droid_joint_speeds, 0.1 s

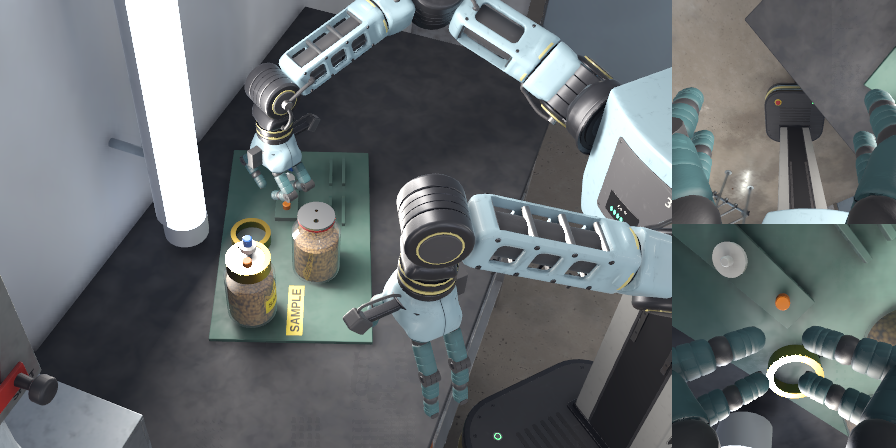R joints -48 124 29 81 -64 72 83, 503 -443 74, -1 0 -100, -26 97 0, 21, tips 19 -19 109, 19 19 109, -19 18 109, -19 -19 109. L joints 125 -7 -130 21 -38 109 -66, 569 84 321, 0 0 -100, 0 -100 0, 112, tips 19 66 131, 19 -66 131, -19 -66 131, -19 66 131. Torso joints 618. Base. Camera 909 509 1122, -32 -59 -74, -89 46 2

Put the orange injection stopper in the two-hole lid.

[-0.05, -0.02, 0.02, 0.01, -0.03, -0.04, 0.02, 0.80, 0.000, 0.000, 0.000, 0.000, 0.000, 0.000, 0.000, 0.000, 0.000, 0.000, 0.000, 0.000, 0.01, 0.01, 0.00, 0.02, 0.00, -0.01, 0.01, 0.00, 0.000, 0.000, 0.000, 0.000, 0.000, 0.000, 0.000, 0.000, 0.000, 0.000, 0.000, 0.000, 0.000, 0.000, 0.000, 0.00]
